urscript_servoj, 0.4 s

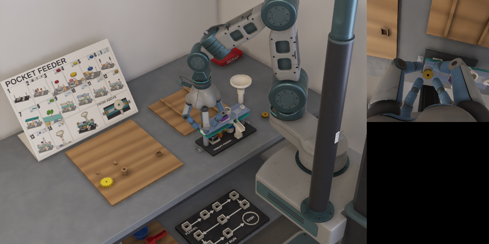R joints 7 -45 0 133 0 47 161, 438 143 105, 0 0 -100, -55 -83 1, 40, tips 0 -30 157, 29 0 157, 0 30 157, -29 0 158. Torso joints 563. Base. Camera -590 934 1148, 65 -44 -62, -61 -79 -8
servoj([0.1278, -0.7865, 0.0061, 2.3228, 0.0007, 0.8182, 2.8152])
rq_move(191)
set_thumb([0.000, -0.030, 0.157])
set_index([0.029, 0.000, 0.157])
set_middle([0.000, 0.030, 0.157])
set_ring([-0.029, 0.000, 0.158])
set_torso([0.563])
set_base([0.000, 0.000, 0.0000])

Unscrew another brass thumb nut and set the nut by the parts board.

servoj([0.1296, -0.7886, 0.0029, 2.3313, 0.0000, 0.8047, 2.8160])
rq_move(211)
set_thumb([0.000, -0.022, 0.157])
set_index([0.020, 0.000, 0.157])
set_middle([0.000, 0.021, 0.157])
set_ring([-0.020, 0.000, 0.158])
